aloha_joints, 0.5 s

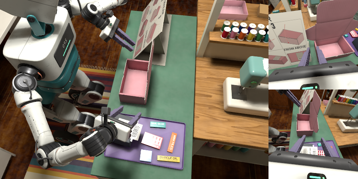R joints 60 52 -15 88 -76 101 -44, 506 -269 201, 25 73 -64, 96 -25 9, 70. L joints 84 34 -59 140 -124 112 85, 442 107 163, 75 -9 -66, -7 -100 6, 28. Torso joints 211. Base. Camera 608 -613 1016, -11 48 -87, 98 18 -2
[1.465, 0.595, -1.031, 2.443, -2.172, 1.951, 1.478, 0.22, 1.047, 0.903, -0.257, 1.540, -1.330, 1.770, -0.766, 0.55, 0.211, 0.000, 0.000, 0.000]

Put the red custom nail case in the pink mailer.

[1.607, 0.420, -1.259, 2.350, -2.092, 2.005, 1.729, 0.22, 1.297, 0.952, -0.600, 1.093, -1.355, 1.870, -1.079, 0.55, 0.212, 0.000, 0.000, 0.000]
